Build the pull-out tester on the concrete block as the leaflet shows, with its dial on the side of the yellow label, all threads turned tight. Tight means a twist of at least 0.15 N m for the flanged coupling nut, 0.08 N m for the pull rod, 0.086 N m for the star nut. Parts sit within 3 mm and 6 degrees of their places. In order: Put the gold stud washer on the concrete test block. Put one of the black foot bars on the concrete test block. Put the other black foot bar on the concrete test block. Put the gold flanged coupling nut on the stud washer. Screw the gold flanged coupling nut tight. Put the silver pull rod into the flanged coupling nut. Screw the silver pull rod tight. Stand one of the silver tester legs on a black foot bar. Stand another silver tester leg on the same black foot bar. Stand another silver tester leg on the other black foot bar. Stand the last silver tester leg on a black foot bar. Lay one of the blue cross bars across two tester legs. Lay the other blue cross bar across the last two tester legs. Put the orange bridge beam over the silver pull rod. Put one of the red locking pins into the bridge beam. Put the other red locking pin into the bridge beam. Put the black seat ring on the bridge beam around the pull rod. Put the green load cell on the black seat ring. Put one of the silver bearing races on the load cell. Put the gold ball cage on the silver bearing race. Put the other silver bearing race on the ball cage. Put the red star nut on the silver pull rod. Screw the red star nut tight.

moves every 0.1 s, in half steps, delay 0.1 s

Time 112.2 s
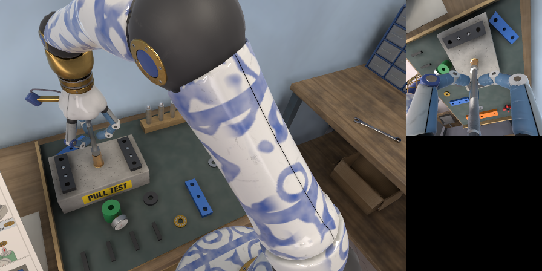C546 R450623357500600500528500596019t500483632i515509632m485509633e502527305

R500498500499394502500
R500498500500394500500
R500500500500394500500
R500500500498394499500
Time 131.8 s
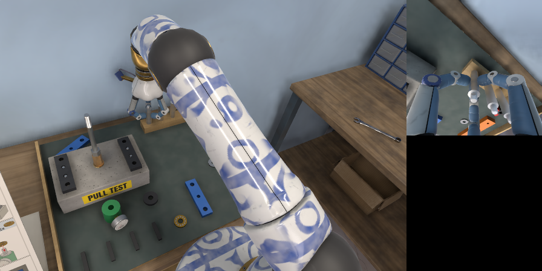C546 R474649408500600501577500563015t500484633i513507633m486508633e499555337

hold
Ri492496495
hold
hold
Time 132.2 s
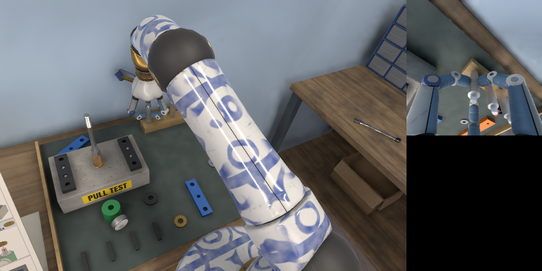C546 R474650408500600501577500563013t500485632i512507632m487507632e499556337

R500474500
R498446499
R497418496
R496400495
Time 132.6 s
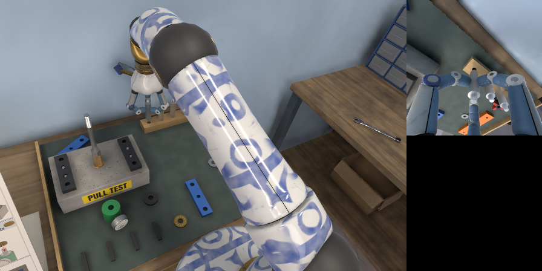C546 R474640408500600501577500563013t500485632i512507632m487507632e500551335

R491390491
R485390485
R479394477
R472398468
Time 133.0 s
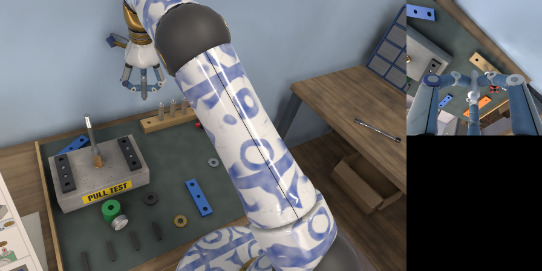C546 R471619405499600501577500563013t500485632i512507632m487507632e502544331

R463404459
R456410452
R447422443
R440436435
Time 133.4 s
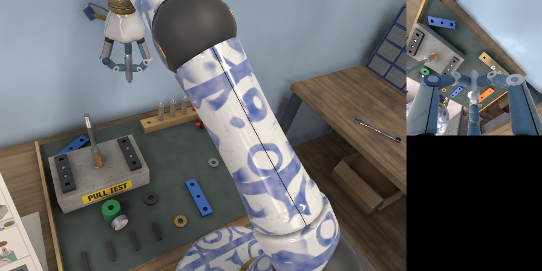C546 R463599396500600501577500563013t500485632i512507632m487507632e503538325

R434454426
R429472422
R429496419
R430516420
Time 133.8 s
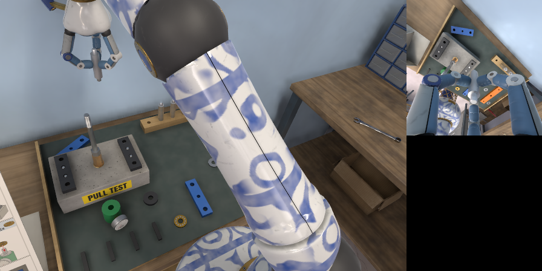C546 R447591378500600501577500563013t500485632i512507632m487507632e498535315

R434538426
R439556434
R446574440
R457586451e468518471
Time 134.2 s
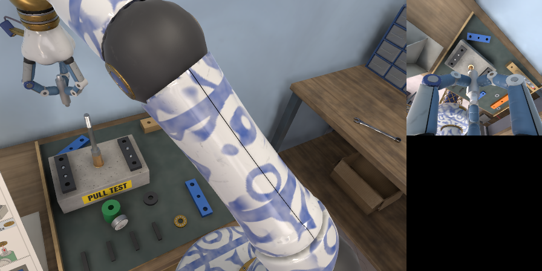C546 R434603363500600500577500563013t500485632i512507632m487507632e493536307

R468594464
R476596473
R486588483
R494574490500500500500
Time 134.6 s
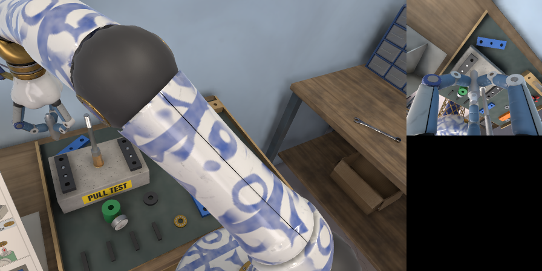C546 R428621357500600500577500563013t500485632i512507632m487507632e488540304

R497552496
R499536497
R500516500
hold
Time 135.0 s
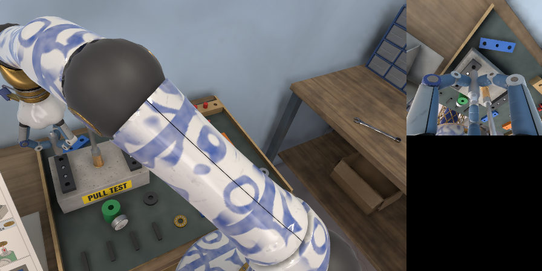C546 R428631356500600500577500563013t500485632i512507632m487507632e485544304

Rt500504498i492495495m508496494
hold
R500500500
R500504500
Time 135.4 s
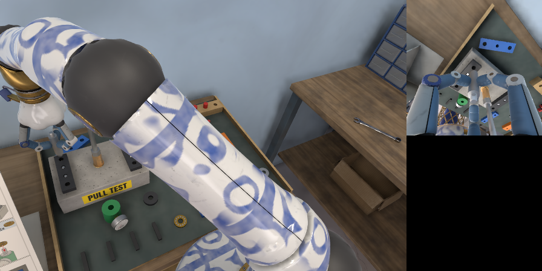C546 R428631356500600500577500563013t500485632i512506632m487507632e485544304

R500508500
R500510500
R500512500
R500512500
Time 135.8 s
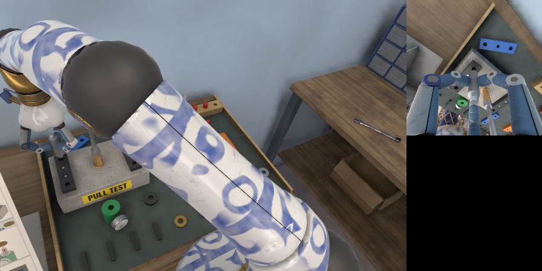C546 R428634356500600500577500563013t500485632i512506632m487507632e484545304

R500510500
R500510500
R500510500
R500510500
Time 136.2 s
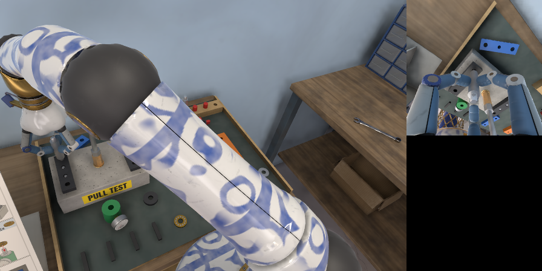C546 R427636356500600500577500563013t500485632i512506632m487507632e484546305

R500512500
R500512500
R500510500
R501506498
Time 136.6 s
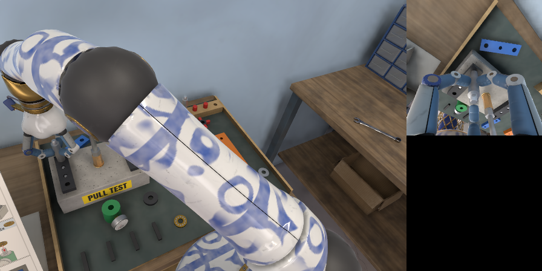C546 R427638357500600500577500563013t500485632i512506632m487507631e483546305

R500498500
R500498500
hold
hold
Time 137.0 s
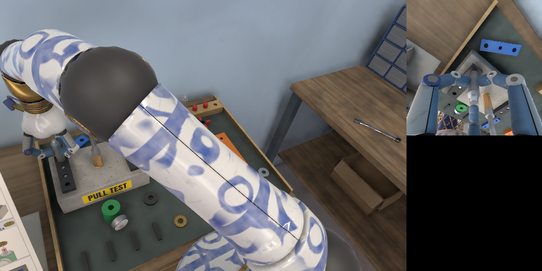C546 R427638356500600500577500563013t500485632i512506632m487507631e483546305

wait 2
Rt500502499i496498497m504498498
R500498500t500500499i499500500m501500500
R500496500t500499500i501500500m499500500
Rt500498500i501501500m499501500
R500496500t500498500i502501499m498501499
Rt500497499i502501499m498501499
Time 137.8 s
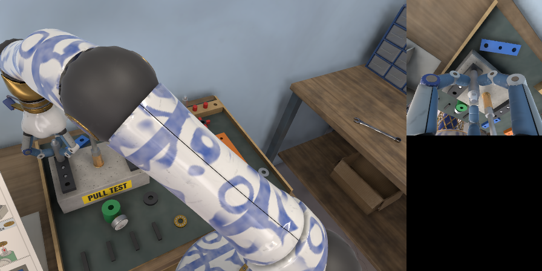C546 R427637356500600500577500563017t500483632i514507632m485508632e483546305

R500494500t500495500i506504500m495503500
R502488501m496503501
R502470501t500497501i504503501
R502448501
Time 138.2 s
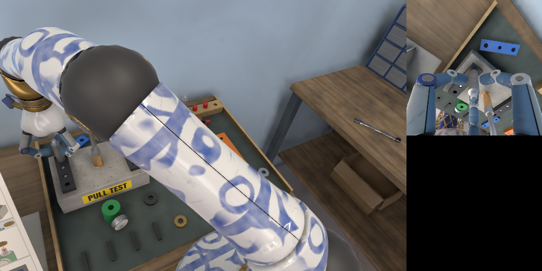C546 R427636357500600500577500563026t500478632i518510632m482510632e484546305

R502422501
R506404506
R515398515
R525400525
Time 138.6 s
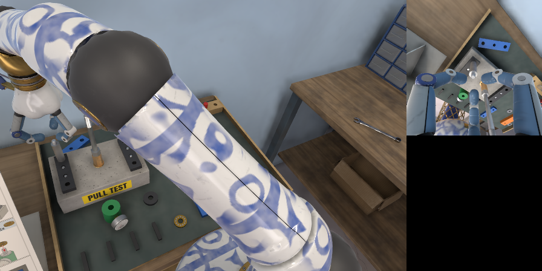C546 R428618357500600500577500563029t500477633i520511632m481511632e489539304

R537410537
R548420550
R558434560
R566448567
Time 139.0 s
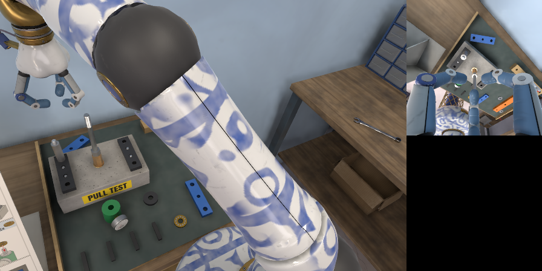C546 R437600366500600500577500563029t500477633i520511632m481511632e495535309

R570462571
R573476575
R574492576
R574504576500500500500
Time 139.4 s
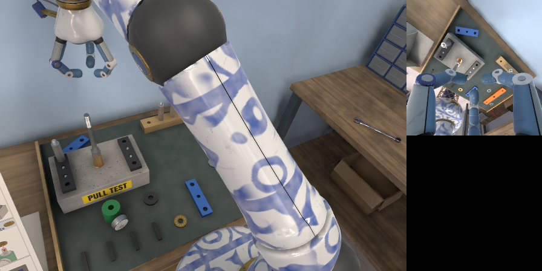C546 R452592382500600500577500563029t500477633i520511632m481511632e501534317

R574518576
R573530575
R568544570
R563558563
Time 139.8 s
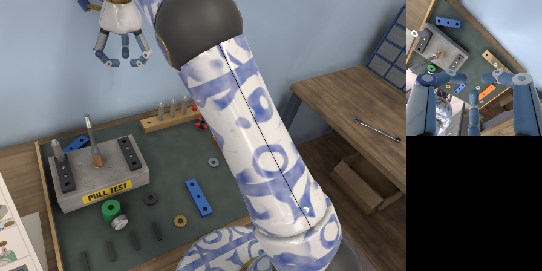C546 R468597398500600500577500563029t500477633i520511632m481511632e505538327

R556570556
R548580550
R539590538
R528592527e493530521
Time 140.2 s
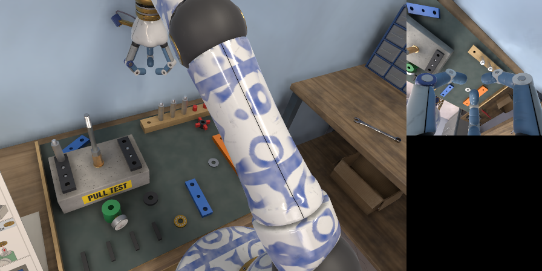C546 R479613410500600500577500563029t500477633i520511632m481511632e507544335

R518584517
R509570509
R503550504
R502534501
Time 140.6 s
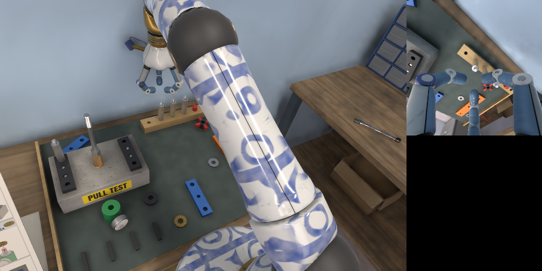C546 R482630413500600500577500563029t500477633i520511632m481511632e505549338

R500518500
hold
hold
hold
R503526499
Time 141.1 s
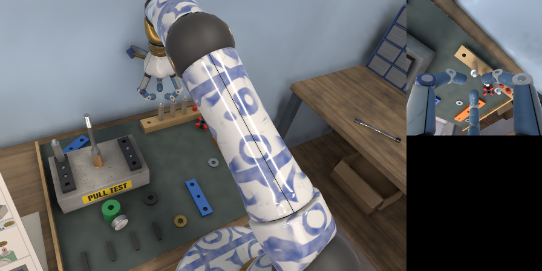C546 R482633413500600500577500563029t500477633i520511632m481511632e505549338

R504554497
R503564499
R503558499
R503544499499500502500
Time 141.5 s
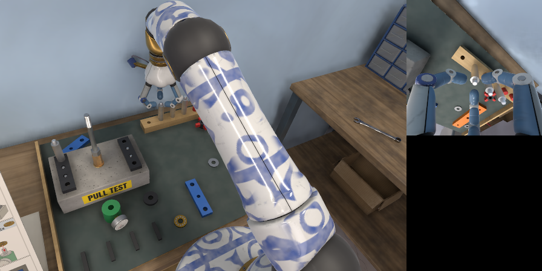C546 R483644413500600500577500563029t500477633i520511632m481511632e504554340

R500530500
R500514500
hold
R500500500
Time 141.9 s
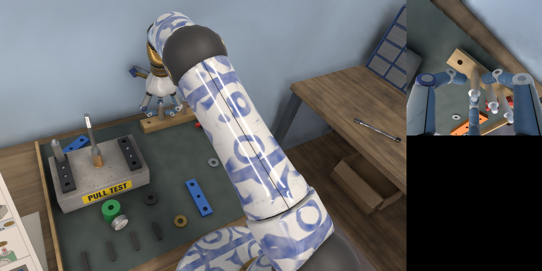C546 R483649413499600499577501563029t500477633i520511632m481511632e504555341

hold
Rt500504500i498499500m502499500
Rt500506500i496498500m504498500
Ri496498500
Rt500504500i496498500m504498500
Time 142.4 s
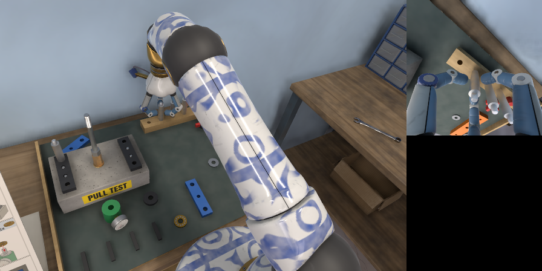C546 R483649413499600500577501563023t500481633i518510633m483510632e504556341

Rt500503500i496498500m504498500
Rt500503500i496498500m504498500
Rt500504500i496498500m504497500
Rt500500499i499499499m501499499
